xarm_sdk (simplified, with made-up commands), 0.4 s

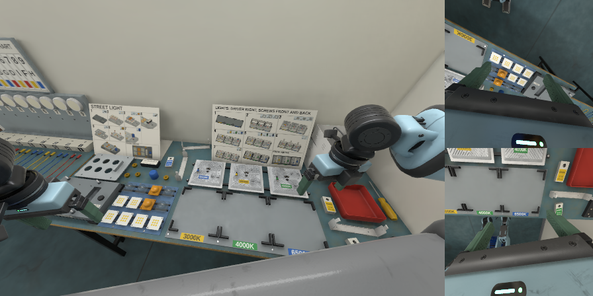R 310 -325 268, 0 1 -100, 0 -100 -1, 110. L 311 332 266, 1 0 -100, 1 100 0, 110. Base. Head -8 42. Camera 111 -11 638, 74 -10 -67, -14 -99 0
right.set_servo_cartesian([309.6, -324.6, 267.7, -179.7, 0.0, -0.2])
right.set_gripper_position(850)
left.set_servo_cartesian([311.3, 332.1, 266.4, -179.7, 0.4, 179.6])
left.set_gripper_position(850)
base.move(0.0, 0.0, 0.0)
head.move(-8.0, 41.9)

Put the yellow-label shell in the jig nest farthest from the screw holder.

right.set_servo_cartesian([311.3, -329.2, 267.2, -179.6, -0.1, 1.3])
left.set_servo_cartesian([311.4, 332.2, 266.7, -179.8, 0.3, 179.6])
base.move(-0.1, -0.1, -0.1)
head.move(-8.1, 41.8)
